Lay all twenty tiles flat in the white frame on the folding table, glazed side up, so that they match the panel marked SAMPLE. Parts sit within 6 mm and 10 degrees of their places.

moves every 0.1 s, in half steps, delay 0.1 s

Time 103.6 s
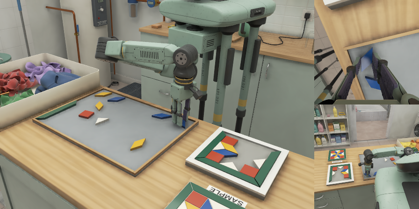C528 R525637484500600500423500436030e451586535

R503476496
R511468481500504500500
R523466462500510500500
R537468439500516500500
R550470420500520500500e549484418
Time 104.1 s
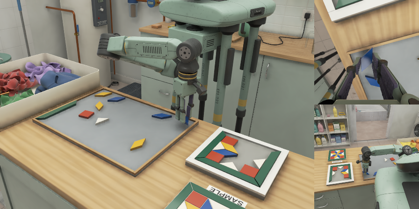C528 R530629476500600501418500442030e457580527

R558478405500524500500e558502400
R565486392498528501500e570494403
R568492388497530499500e579486412
R567498391497528499500e582490422
R568504388496528500500e587498423
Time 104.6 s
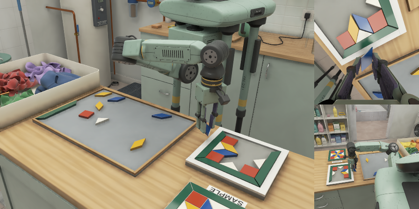C528 R545625451500600502408501462030e472579507

R565510392496528500500
R560512401497526499500
R549516418497520499500
R534518438496512500500
R523518457496506502500
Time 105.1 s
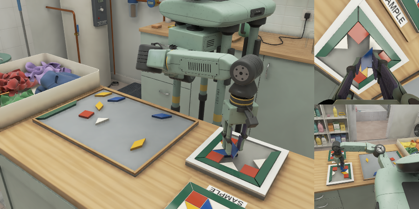C528 R561628426500600501402500483030e496580489

R514516475
R507512488
R502506495499500498500
hold
R500500500
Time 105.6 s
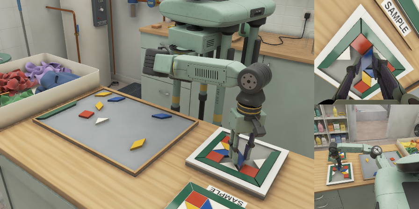C528 R564631421500600500401500484030e502583485

hold
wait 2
R500504500
R500508500
R500508500
R500506500
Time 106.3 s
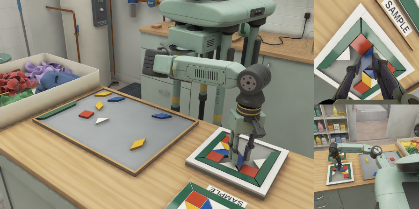C528 R564632421500600500401500484030e501583485

R500506500
R500506500
R499506498500502500500
R500504496500504500500
hold
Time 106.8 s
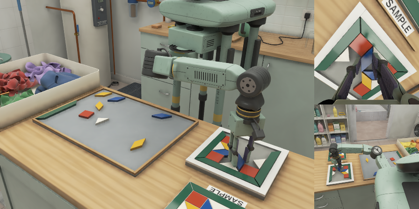C528 R564634421500600500401500485030e501584485

R500500500500500500510
R500500500500500500505
R500500500
hold
hold
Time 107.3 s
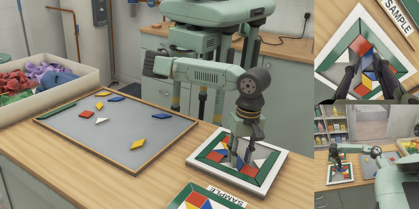C528 R564634420500600500401500486035e501584485

hold
R500490500
R496480502
R481476507500502500500
R460478513500506500505
R436482523500510500500
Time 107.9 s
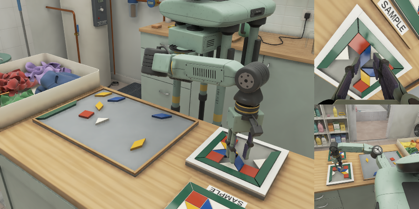C528 R559629422500600500401500488037e498582487

R417486530500514500500
R400488536500516500500
R388490540500518500500
R388494540502518499500
R388498540503516501500
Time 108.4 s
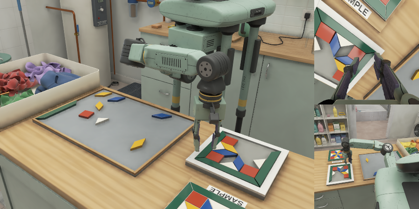C528 R535626430500600499400500501040e481579499

R388500540503516501500
R388502540503518501500
R386504541500518500500
R389506542500518500500
R402510537503514501500
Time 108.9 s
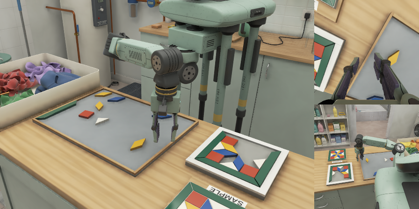C528 R502627442501600499402501519040e461579522

R417514530503512501500
R439514521501508502500
R456514515
R473512509500502500500
R487510504
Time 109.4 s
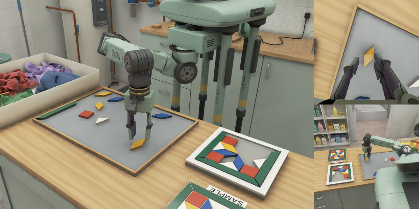C528 R487630448500600500403500525040e455581531

R496506502
hold
hold
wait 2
R500510500
R500522500
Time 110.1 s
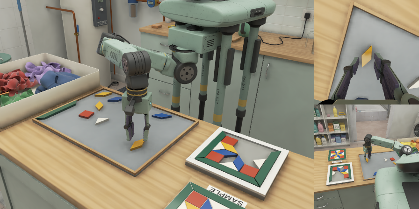C528 R486632448500600500403500526040e454581532

R500526500
R502522499
R500514500
R499506498500500500486
hold
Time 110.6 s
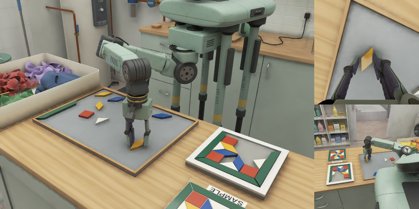C528 R486637448500600500403500526039e454584532

R500500500
hold
hold
hold
R500498500
R500488500
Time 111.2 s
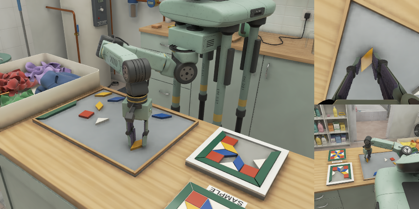C528 R486637448500600500403500526030e454584532

R504474498
R521466494500504500500
R543466488501508502500
R571468476501510502500e529484455
R592470470500514500500e531504436
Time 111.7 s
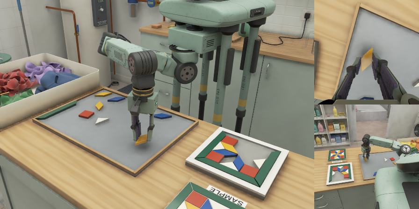C528 R492630446500600500404499529030e456580529

R609478464500518500500e540506427
R617486462500520500500
R624492461500520500500
R625496460499520498500e563508420
R621504460499522498500e564520422
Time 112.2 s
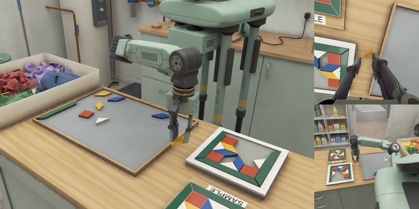C528 R523625436499600501411499545030e470578510

R619510461497520499500e573510431
R608512466498516501500
R590514471498514501500
R567516478499510498500
R546518484
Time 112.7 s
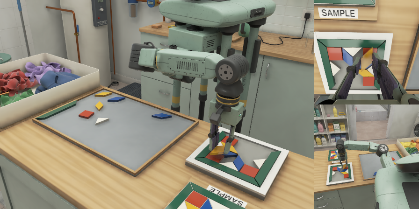C528 R552628427499600501420499559030e489581492

R527514491499502498500
R513512496
hold
hold
hold
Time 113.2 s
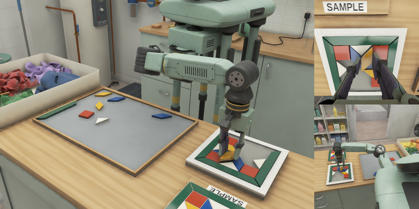C528 R557631425500600501420500561030e494582489

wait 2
R500502500
R500506500
R500508500
R500506500
R500506500
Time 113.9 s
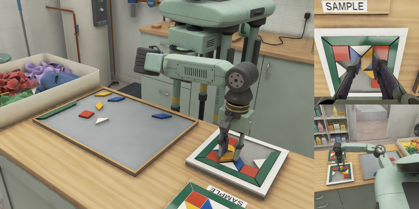C528 R557632425500600501420500560030e494583489

R500506500
R500506500
R500504500500498500500
R497502499
hold
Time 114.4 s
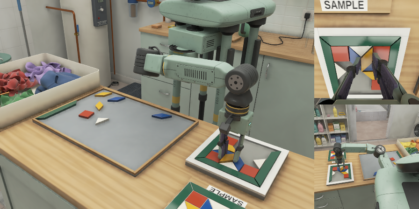C528 R557634425500600501420500560030e493583489

R500500500500500500510
R500500500500500500505
hold
R500500500
hold
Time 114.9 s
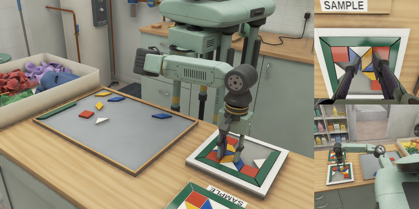C528 R557634425500600501420500560035e493584489

hold
R500490500
R496480502
R481478512500498500500
R462480523498498501519
R436482538500496500500
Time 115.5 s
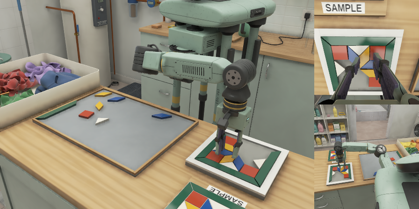C528 R553629428500600500419500559036e490581492

R419484549500496500500
R401490558500494500500
R391492563502494499500
R386494568502494499500e415510585
R388498567503494501500e421516588
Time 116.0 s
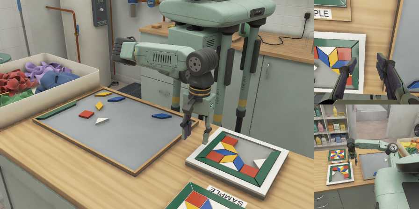C528 R529627441501600499417501555054e472579506

R388500567503492501500
R386500568503492501500
R388500567501494502500
R386502568501494502500
R390500566502494499500
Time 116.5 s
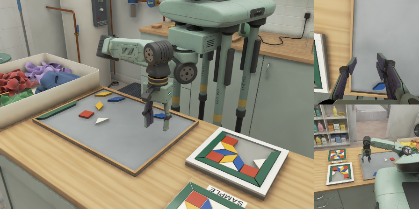C528 R499626459500600499413500550054e454584532

R389500564502494499500e467530592
R385500566503494501500e476520597
R386502568501494502500e492496600
R390502566501494502500e497498593
R386500568501494502500e504496589
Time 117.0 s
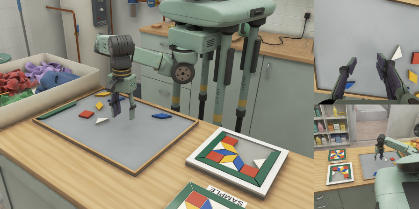C528 R469627477500600499411501545054e446588559

R390504566501494502500e510492582
R390506566501494502500e509502572
R401510558500494500500
R418514547
R439516535501498502500e506500530
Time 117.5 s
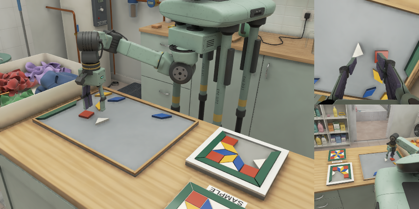C528 R440628494501600499408501540054e447590580

R459514525e512480523
R476512514e509484513
R487510506
R495506503
hold
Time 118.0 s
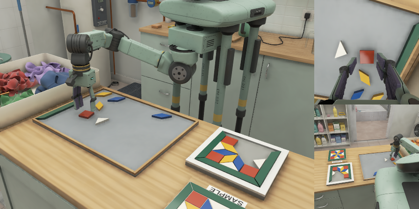C528 R432632498500600499408500539054e449589586

hold
hold
hold
R502510499
R502522499
R499526498
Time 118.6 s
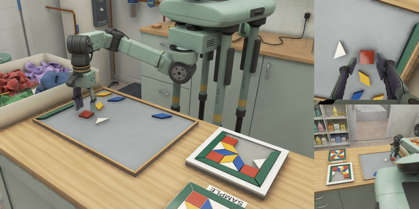C528 R432633498500600499408500539054e448589586

R500522500
R500512500
R500504500500498500485
hold
hold
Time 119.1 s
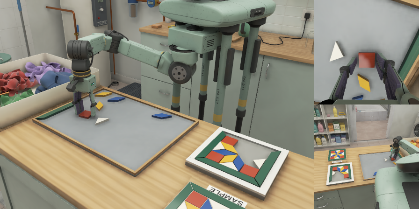C528 R432637498500600499408500539050e448591586

hold
R500498500
R500488500
R504476498
R519468493500502500500
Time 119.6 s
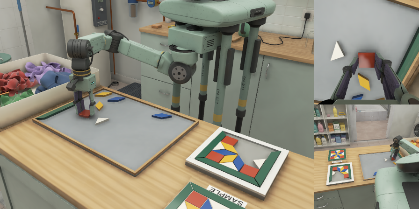C528 R432635498500600499408500539043e448591586

R539466483
R565468473502502499500
R585470465502504499500
R601476457500506500500
R608484453499506498500
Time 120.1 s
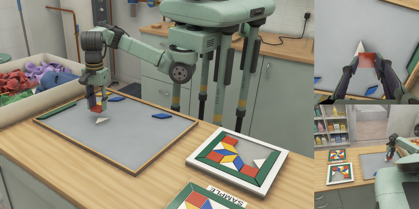C528 R448627492499600500409499541043e449584581

R616490449499504498500
R614496450499504498500e497492435
R614498450499506498500e492506421
R616500451499506498500e501494417
R615500452500506500500e504500409
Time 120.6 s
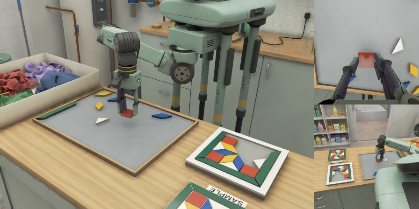C528 R479625479500600500411500546043e449580565

R613500453500504500500e508504403
R611502449499504498500e517504398
R616500449499506498500e524508390
R616500451499506498500e536498393
R616500449499504498500e542502392
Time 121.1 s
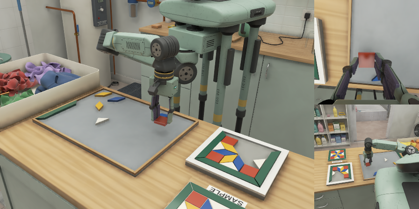C528 R510625466500600500414500550043e453579538

R612500451499504498500e550510393
R614500450499506498500e560500401
R616500449500506500500e574486410
R615498452497506499500e576502411
R612500451497506499500e579518412
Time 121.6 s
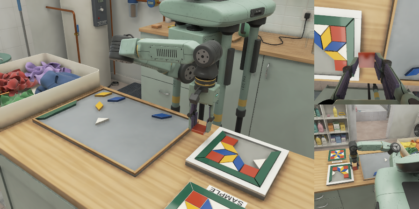C528 R541625453500600501416499554043e470578510

R614502450e589512418
R616506449499504498500e597502430
R612508451497506499500e598500440
R597512457e588506452
R582516462497504499500
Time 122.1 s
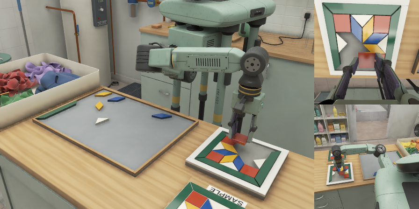C528 R572626440500600501419499558043e495581489

R560516473
R543516479
R524514486
R510512493
R504506498
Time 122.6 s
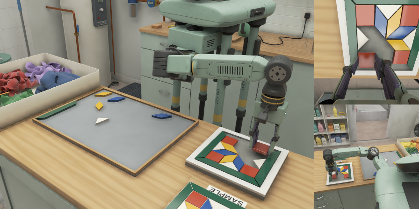C528 R585631434500600500420500560043e509583483

hold
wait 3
R500502500
R498504501
R498506501
R499506498
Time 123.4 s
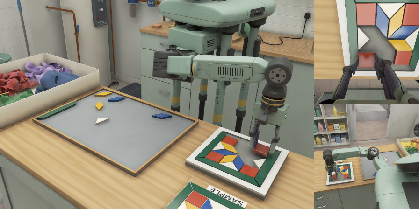C528 R585632434500600500420500559043e509583482

R500506500
R500506500
R500506500
R501504497
R503504496
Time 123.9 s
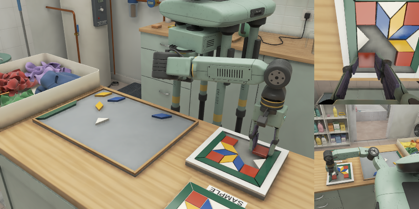C528 R585633434500600500420500559043e509584482

R501502497
R500500500500500500510
R500498500500500500506
hold
R500500500
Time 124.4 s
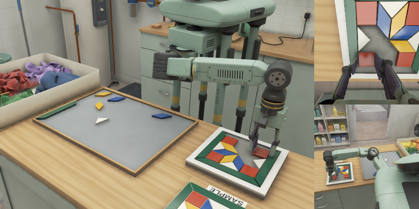C528 R585634434500600500420500559049e509584482

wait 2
R500490500
R496480502500502500500
R484476512500504500500
R467480528500508500491
R444484545500512500500
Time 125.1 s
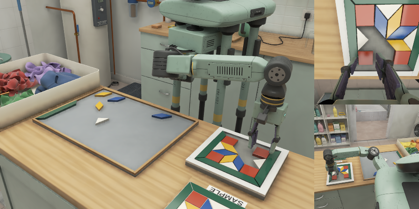C528 R584630435500600500420500561049e508583483

R426486559500516500500
R412488570502520499500e406488553
R404490577503522501500e399516552
R401494580503522501500e399524557
R399498581503522501500e402514573
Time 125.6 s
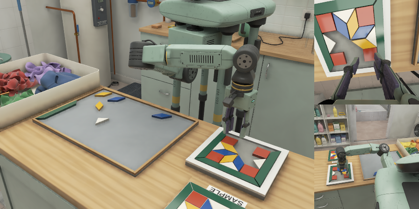C528 R561627453501600499432501574040e480582498

R399500581503522501500e407506586
R401500580503522501500e415508594
R401500580503522501500e421510602
R399502581503522501500e427504619
R398504582503522501500e436506628
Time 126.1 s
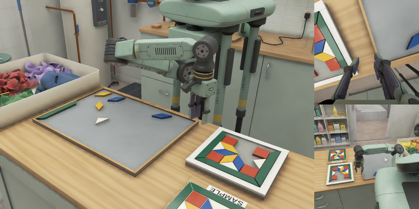C528 R537626472500600499447501585040e461583518

R403508579503522501500
R414510569503518501500
R425512560503514501500
R444514545503510501500e482516580
R461516530503506501500e491508558
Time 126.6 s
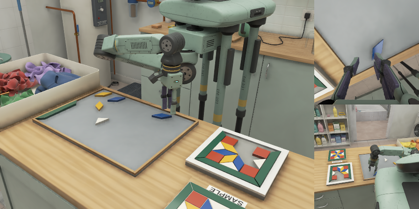C528 R512628491500600499463501593040e447589550

R478512518
R489510510
hold
R498502501
hold
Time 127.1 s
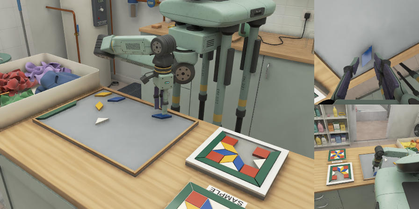C528 R507631496500600500465500594040e445591559

hold
hold
R500512500
R500522500
R500526500
R500522500
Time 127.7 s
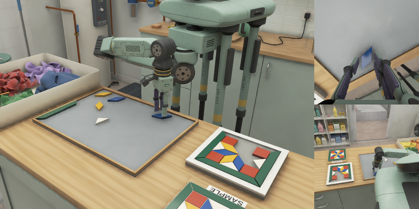C528 R507635496500600500465500594040e445592559

R500512500
R499504498500500500486
hold
R500500500
hold
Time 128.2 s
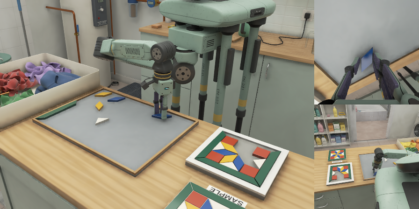C528 R507637496500600500465500594033e445593559

hold
hold
R500498500
R500488500
R502476499
R513468487
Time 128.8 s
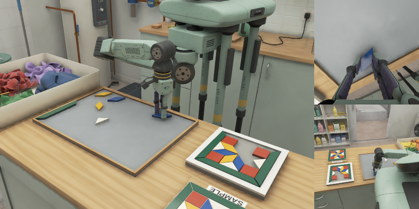C528 R507636496500600500465500594030e445592559

R530466470500502500500
R550468448500504500500e522458427
R565472437500506500500e533456408
R576478424500508500500e543452398
R585484415497508499500e549476382
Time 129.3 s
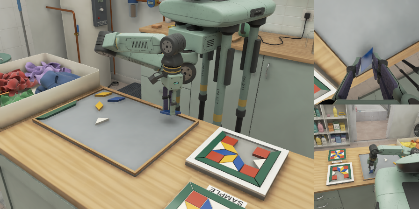C528 R516628486500600501468499595030e450583545

R587490414497508499500e552498376
R587498414497508499500e560496388
R588500412497508499500e572488397
R588500412497510499500e574510397
R586500413497510499500e576520402
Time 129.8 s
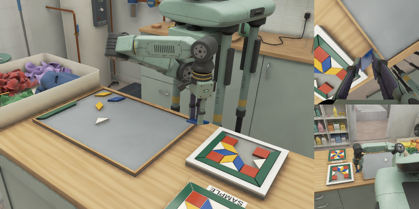C528 R540625464500600501475499597030e467578514

R587504414499508498500e584512414
R589506414497508499500e591502426
R585510415497508499500e592506434
R575514425497506499500
R562518436497506499500
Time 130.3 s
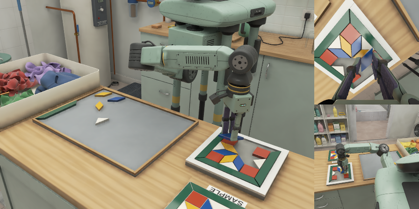C528 R564626441500600501483499599030e491581491

R546518453
R531518464
R516516479
R508514489
hold
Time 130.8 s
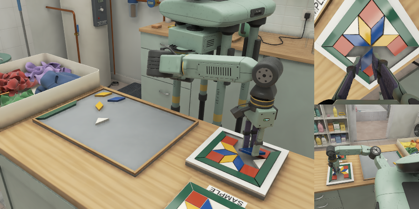C528 R575630429500600500486500599030e505583484

hold
R500500500
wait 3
R500502500
R500506500
R498508501
